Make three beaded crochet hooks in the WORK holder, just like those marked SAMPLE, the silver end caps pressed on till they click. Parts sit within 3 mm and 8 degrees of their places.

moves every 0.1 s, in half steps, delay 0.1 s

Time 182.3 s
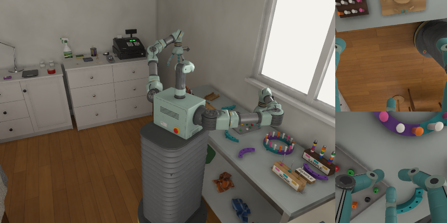C529 R661734629499600500426499433027t500479646i518511646m481511646e653678559 L514664742500600500577500436142t500582647i571459647m429459647e466630696

B517520574
B516518568
B514516561
B512513552
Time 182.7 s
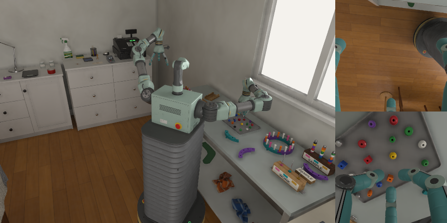C529 R644734672500600499443499418027t500479646i518511646m481511646e651678601 L476664749500600500589500454142t500582647i571459647m429459647e439629693

B510511541
B507507528
B503504515
R503498495
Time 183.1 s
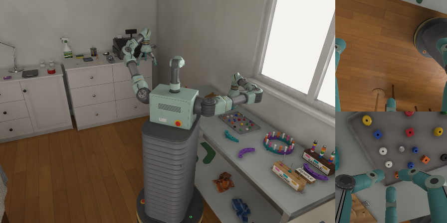C529 R630734695500600499454499411027t500479646i518511646m481511646e646678626 L452664750501600500594499467142t500582647i571459647m429459647e423629689

hold
hold
hold
hold
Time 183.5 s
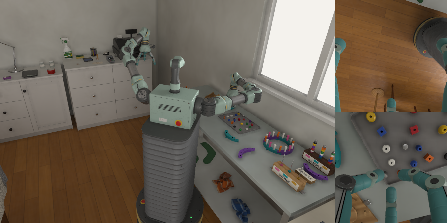C529 R630734695500600500454499411027t500479646i518511646m481511646e646678626 L452664748500600500594500467142t500582647i571459647m429459647e423629689

hold
hold
hold
hold
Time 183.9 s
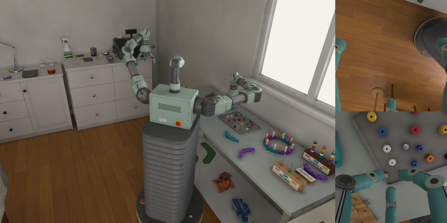C529 R629734695500600499454499411027t500479646i518511646m481511646e646678627 L452664749500600500594500467142t500582647i571459647m429459647e424630689

hold
hold
R495514497
R491532496500498500500
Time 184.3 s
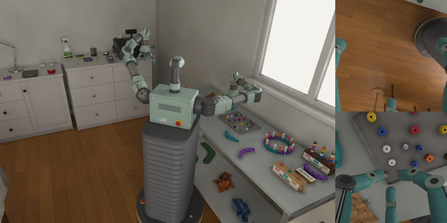C529 R630734695500600499454499411027t500479646i518511646m481511646e646678626 L452664749500600500594500467142t500582647i571459647m429459647e424630689

R486558494502496499500
R484574494502494499500
R488570495
R493554496
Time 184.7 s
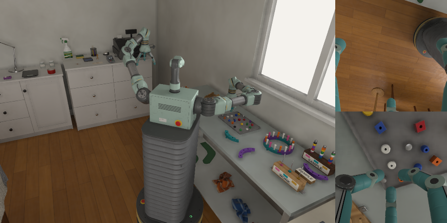C529 R627746694500600500457500410027t500479646i518511646m481511646e646684626 L452664749500600500594500467142t500582647i571459647m429459647e424630689

R497528497
R499512496
R499500498
hold
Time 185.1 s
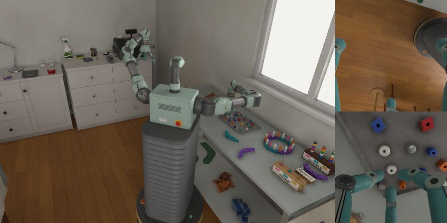C529 R627750694500600500457500410027t500479646i518511646m481511646e646687626 L452664749500600500594500467142t500582647i571459647m429459647e424630689

hold
R499508498
R499520498
R499532498
R499536498
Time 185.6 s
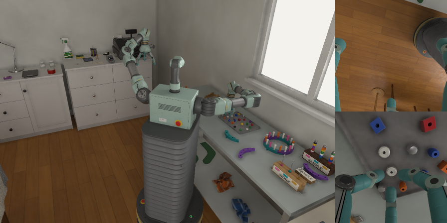C529 R627753694500600500457500410027t500479646i518511646m481511646e646688626 L452664749500600500594500467142t500582647i571459647m429459647e424630689

R499532498
R499524498
R499512498
hold
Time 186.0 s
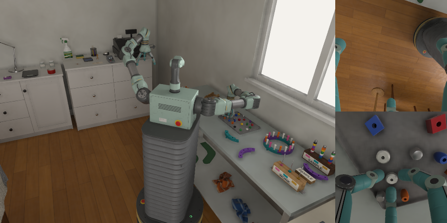C529 R627758694500600500457500410027t500479646i518511646m481511646e646691627 L452664749500600500594500467142t500582647i571459647m429459647e424630689

hold
hold
R499498498
R499500498
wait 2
Rt500503500i497498500m503498500
Rt500504500i496498500m504498500
hold
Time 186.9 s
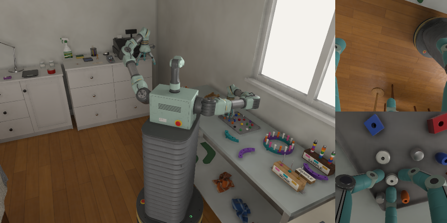C529 R627759694500600500457500410026t500480646i518510646m482510646e646691627 L452664749500600500594500467142t500582647i571459647m429459647e424630689

Rt500504500i496498500m504498500
Rt500504500i496498500m504498500
hold
Rt500501499i497498498m503498498
Rt500502499i496498498m503498498
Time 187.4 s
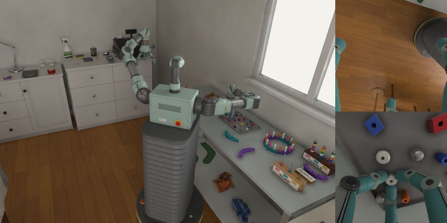C529 R627759694500600500457500410016t500484647i514508647m486508647e646691627 L452664749500600500594500467142t500582647i571459647m429459647e424630689

R499498498i497498498
R499482498t500502499
R501462496
R507430488
R515410473
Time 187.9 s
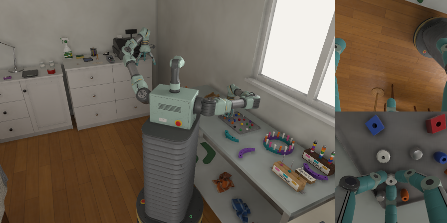C529 R627757694500600500457500410016t500484646i514508646m486508646e646690627 L452664749500600500594500467142t500582647i571459647m429459647e424630689

R532406447500504500500
R548418421500510500500
R561438403500514500500
R565452395500518500500
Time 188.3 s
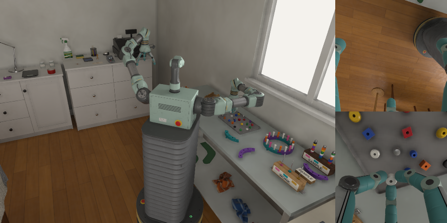C529 R632742687500600500455500411016t500484646i514508646m486508646e650682618 L452664749500600500594500467142t500582647i571459647m429459647e424629689

R569464392498518501500
R568470391498518501500
R568476391500516500500
R567478389500516500500
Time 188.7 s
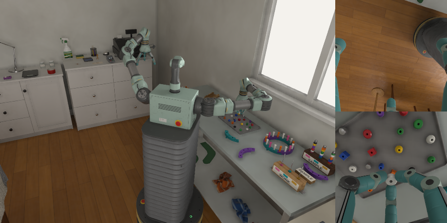C529 R644735668500600500445500416016t500484646i514508646m486508646e654679598 L452664749500600500594500467142t500582647i571459647m429459647e424630689

R565478387500514500500
R562476384498514501500
R555478382498516501500
R551478381500516500500
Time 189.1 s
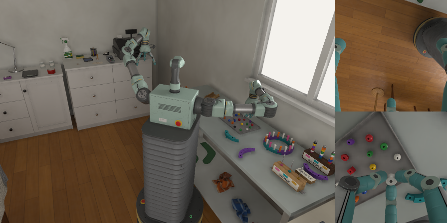C529 R657731646500600500437500422016t500484646i514508646m486508646e653680573 L452664749500600500594500467142t500582647i571459647m429459647e424630689

R546478378500516500500
R541476376499516498500
R534476373498516499500
R528478373498516501500
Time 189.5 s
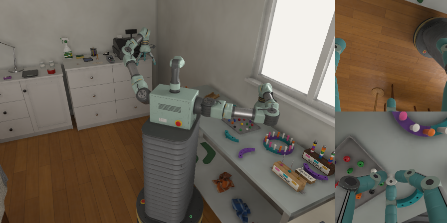C529 R665727624500600501430500429016t500484646i514508646m486508646e648683555 L452664749500600500594500467142t500582647i571459647m429459647e424630689

R523478372498514501500e458514412
R519478372500514500500e453504412
R512478369500514500500e446490409 Le503500503
R507478369500514500500e441476411 Le505500503
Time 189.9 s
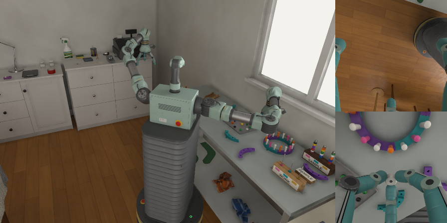C529 R669724605500600501424500435016t500484646i514508646m486508646e642685543 L452664749500600500594500467142t500582647i571459647m429459647e424629689

R501478368498514499500e436476417
R497476370498514499500e433482422
R495478370498514501500
R493480369500514500500
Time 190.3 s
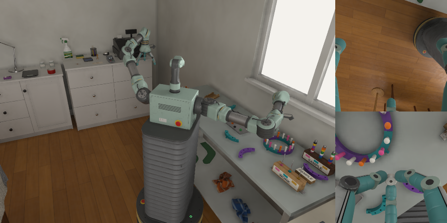C529 R670721582500600500419500442016t500484646i514508646m486508646e631681527 L452664749500600500594500467142t500582647i571459647m429459647e424629689

R491480369500514500500
R488480368500516500500e430480445
R490482367500516500500e432484451
R491484369500516500500
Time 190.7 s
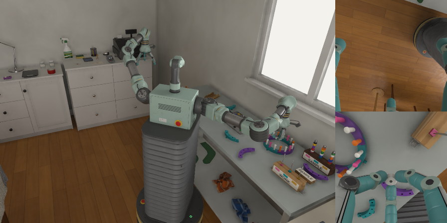C529 R669717556500600501413500450016t500484646i514508646m486508646e614677513 L452664749500600500594500467142t500582647i571459647m429459647e424630689

R491490376498516501500
R492498386498512501500
R493508412
R495514441499504498500
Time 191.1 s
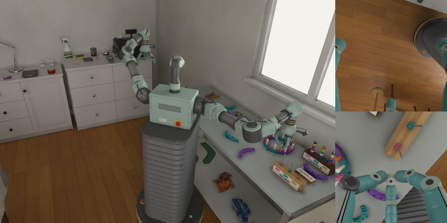C529 R668716536499600500410500457016t500484646i514508646m486508646e607675508 L452664749500600500594500467142t500582647i571459647m429459647e424629689

R495512470e492514494
hold
hold
hold
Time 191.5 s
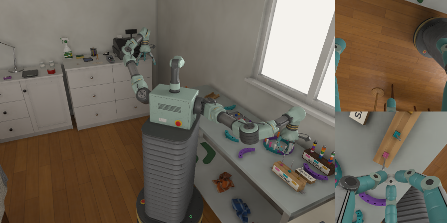C529 R668718529500600500409500459016t500484646i514508646m486508646e603676506 L452664749500600500594500467142t500582647i571459647m429459647e424629689

hold
R498498499
R500498500
R507498502
R515498508500498500500
R517498510
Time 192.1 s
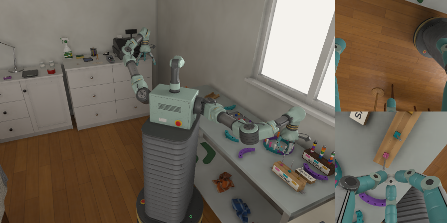C529 R668718529500600500409500459016t500484646i514508646m486508646e604676507 L452664749500600500594500467142t500582647i571459647m429459647e424629689

R517498510
hold
hold
hold
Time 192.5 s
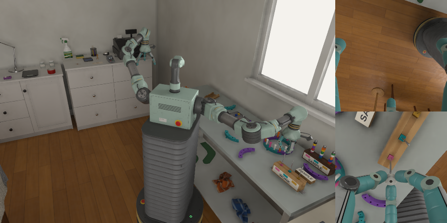C529 R671718531500600500409500458016t500484646i514508646m486508646e607676508 L452664749500600500594500467142t500582647i571459647m429459647e424629689

R498496499
Ri497500499
hold
hold
hold
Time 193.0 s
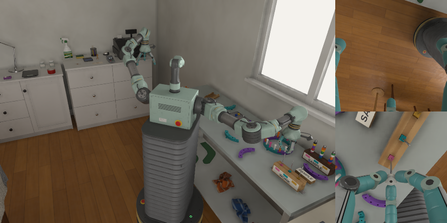C529 R671718531500600500409500458016t500484646i513508646m486508646e607676508 L452664749500600500594500467142t500582647i571459647m429459647e424629689

R498498501
hold
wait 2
R499506496
R499516496
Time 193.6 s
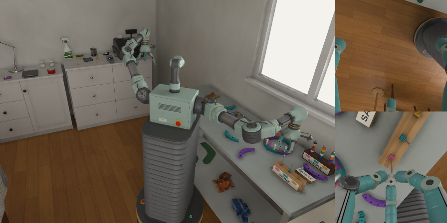C529 R671719531500600500409500458016t500484646i513508646m486508646e607676508 L452664749500600500594500467142t500582647i571459647m429459647e424629689

R499520496i498498499
R496518499
R496516499
R494514500
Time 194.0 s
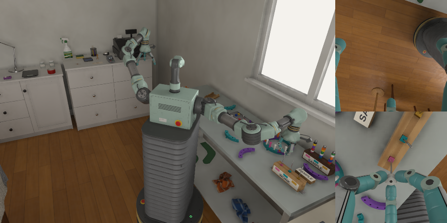C529 R671722531500600500409500458016t500484646i514508646m486508646e607678508 L452664749500600500594500467142t500582647i571459647m429459647e424629689

hold
R496502499
hold
hold
R499510498
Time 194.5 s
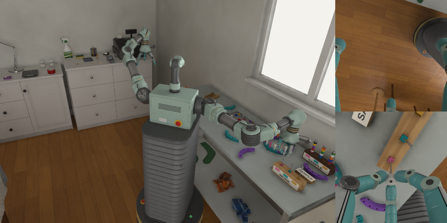C529 R671724531500600500409500458016t500484646i514508646m486508646e606679508 L452664749500600500594500467142t500582647i571459647m429459647e424629689

R499526498
R499550498e500540500
R499566498e496552499
R499572498e498552501
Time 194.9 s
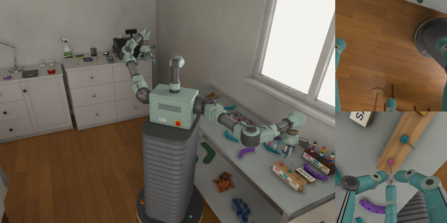C529 R671728531500600500409500458016t500484646i514508646m486508646e606682508 L452664749500600500594500467142t500582647i571459647m429459647e424629689

R499564498e496548501
R498552499
R498534499
R498518499
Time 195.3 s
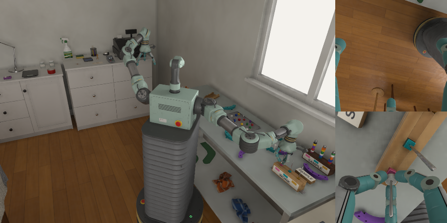C529 R671740531500600500409500458016t500484646i514508646m486508646e606691508 L452664749500600500594500467142t500582647i571459647m429459647e424630689

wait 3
Rt500501499i499500499m502499499
Rt500501500i499500500m501500500
Rt500498500i501501500m499501500
Rt500497500i503501500m497502500
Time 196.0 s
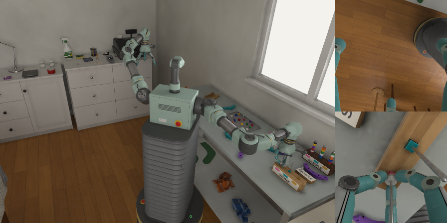C529 R671743531500600500409500458017t500484646i514508646m485508646e606693508 L452664749500600500594500467142t500582647i571459647m429459647e424630689

Rt500496500i503502500m496502500
Ri503502500m497501500
Rt500498500m498501500
hold
R498488499
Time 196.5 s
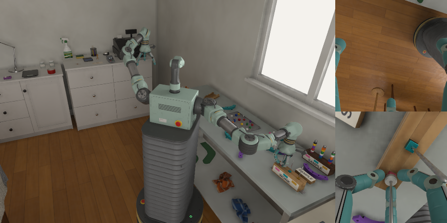C529 R671743531500600500409500458025t500480646i518510646m482510646e606693508 L452664749500600500594500467142t500582647i571459647m429459647e424630689

R498470499i501500500
R498442499
R499414498
R500394506e509432504
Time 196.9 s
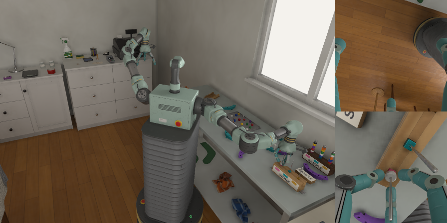C529 R671739531500600500409500458026t500479646i518510646m482510646e606690508 L452664749500600500594500467142t500582647i571459647m429459647e424630689

R500386521e513430509
R500406550e523444516
R500440585e541470526
R502474614500498500500e551496531
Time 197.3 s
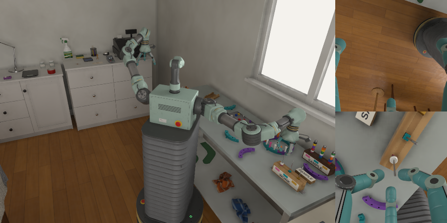C529 R671721534500600500409500458026t500479646i519510646m482510646e608678509 L452664749500600500594500467142t500582647i571459647m429459647e425630689

R504496626e564512542
R504508628500496500500e565520545
R502512629e570514555
R502514629e569506559
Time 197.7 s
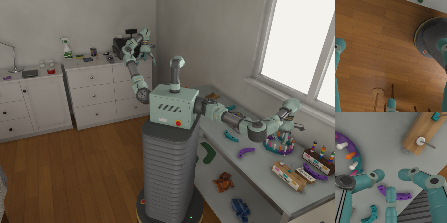C529 R672718555500600500410500457026t500479646i519510646m482510646e618678515 L452664749500600500594500467142t500582647i571459647m429459647e424630689

R500516627500498500500e569508563
R498516628e568514568
R495516626502498499500e567518574
R490516628502498499500e565516579
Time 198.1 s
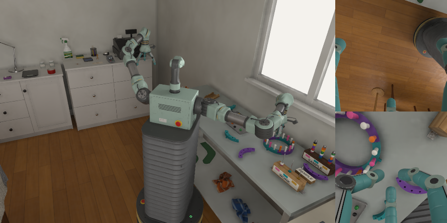C529 R673722581500600499410500456026t500479646i519510646m482510646e633681529 L452664749500600500594500467142t500582647i571459647m429459647e424630689

R485518627e564514583
R476518626500496500500
R472516625
R465516623
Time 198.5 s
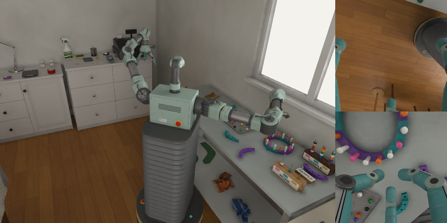C529 R671725601500600499411499455026t500479646i519510646m482510646e641683540 L452664749500600500594500467142t500582647i571459647m429459647e424629689

R458518621502498499500
R451518618502498499500
R446518616502496499500
R439518612
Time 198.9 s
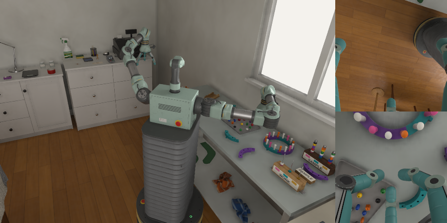C529 R664729623500600499412500453026t500479646i519510646m482510646e649682556 L452664749500600500594500467142t500582647i571459647m429459647e424629689

R434518609
R427518607502498499500
R424518603
R422518602500498500500e510498612 Le506502507
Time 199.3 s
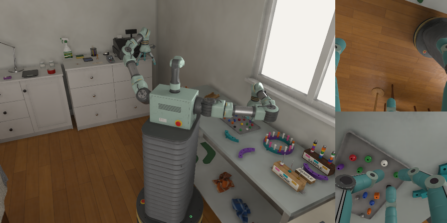C529 R653733643500600499412500452026t500479646i519510646m482510646e653682573 L452664749500600500594500467142t500582647i571459647m429459647e424629689

R421520600500496500500
R420524598
R420532598502496499500
R426542590
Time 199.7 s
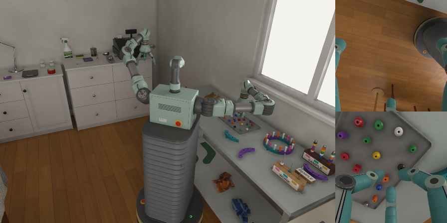C529 R640737661500600499413500450026t500479646i519510646m482510646e654682593 L452664749500600500594500467142t500582647i571459647m429459647e424630689

R434552580
R451556560
R469550536
R486536517
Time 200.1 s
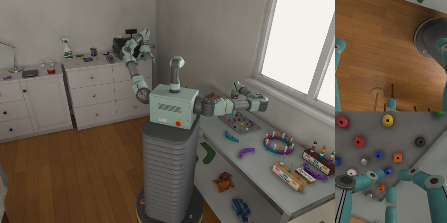C529 R628746676500600499414500449026t500479646i519510646m482510646e652687610 L452664749500600500594500467142t500582647i571459647m429459647e424630689

R495518504
hold
hold
hold
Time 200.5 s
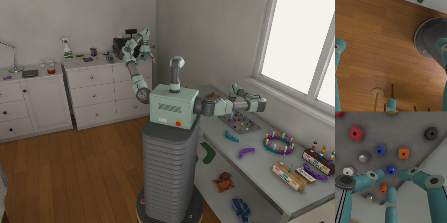C529 R626751679500600500414500449026t500479646i519510646m482510646e651689613 L452664749500600500594500467142t500582647i571459647m429459647e424630689

R500508500
R502518499501502502500
R502530499
R501534498
